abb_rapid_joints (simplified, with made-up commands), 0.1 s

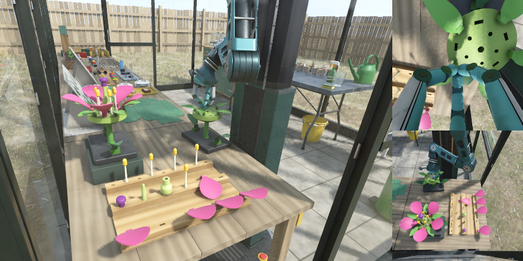R joints 120 -34 137 41 -105 93, 93 -117 194, 0 0 -100, -92 39 0, 2, tips 0 -9 152, 8 5 152, -9 5 153. Torso joints 826. Base. Camera 672 646 509, -53 -74 -41, -83 56 4
MoveAbsJ [120.2,-33.7,137.4,41.3,-104.9,93.5], v10, fine, tool0;
g_MoveTo 2.5;
Set_thumb [0.0,-9.5,152.1];
Set_index [8.0,4.6,152.4];
Set_middle [-8.5,4.9,152.6];
Set_torso [826.0];
Set_base [0.0,0.0,0.0];

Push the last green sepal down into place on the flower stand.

MoveAbsJ [119.8,-34.0,136.4,41.1,-103.6,92.9], v40, fine, tool0;
g_MoveTo 0.0;
Set_thumb [0.0,-5.5,152.2];
Set_index [4.0,2.6,152.4];
Set_middle [-3.5,1.9,152.6];
